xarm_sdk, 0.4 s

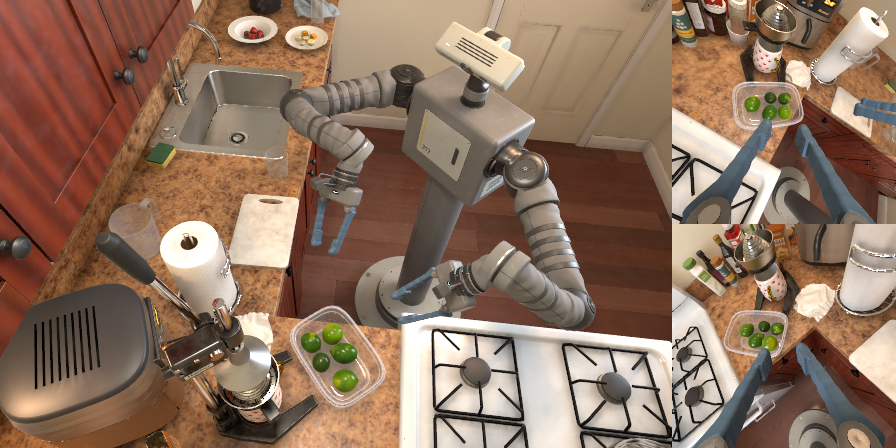R 582 64 1153, 58 33 -75, 28 -94 -20, 39. L 557 320 1187, 52 -42 -75, -38 -89 24, 38. Camera 967 568 2098, -38 -46 -80, -79 61 3
right.set_servo_cartesian([581.9, 64.0, 1152.7, -165.3, -39.4, 7.4])
right.set_gripper_position(269)
left.set_servo_cartesian([557.2, 320.2, 1186.9, 162.1, -38.4, -11.4])
left.set_gripper_position(263)

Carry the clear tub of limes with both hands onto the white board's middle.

right.set_servo_cartesian([623.7, 104.7, 1089.0, -163.7, -29.1, -2.4])
right.set_gripper_position(249)
left.set_servo_cartesian([625.5, 370.4, 1106.7, 162.9, -28.6, -3.9])
